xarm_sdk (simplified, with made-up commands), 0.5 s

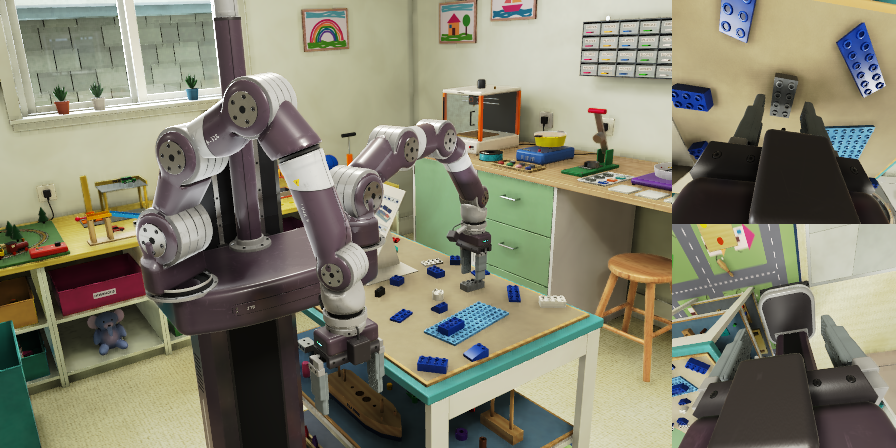R 348 -22 165, 0 0 -100, 0 -100 0, 94. L -79 670 59, 1 0 -100, 100 -6 1, 49. Base. Camera 1073 -461 731, -82 49 -31, 53 85 -5
right.set_servo_cartesian([348.5, -21.5, 165.3, -180.0, -0.1, 0.0])
right.set_gripper_position(850)
left.set_servo_cartesian([-78.7, 669.7, 59.1, 179.6, -0.2, 86.4])
left.set_gripper_position(446)
base.move(0.0, 0.0, 0.0)

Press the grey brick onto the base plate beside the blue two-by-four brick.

right.set_servo_cartesian([348.7, -21.4, 165.1, -180.0, 0.0, 0.0])
left.set_servo_cartesian([-79.7, 669.8, 43.3, 180.4, -0.3, 86.4])
base.move(0.0, -0.1, 0.0)
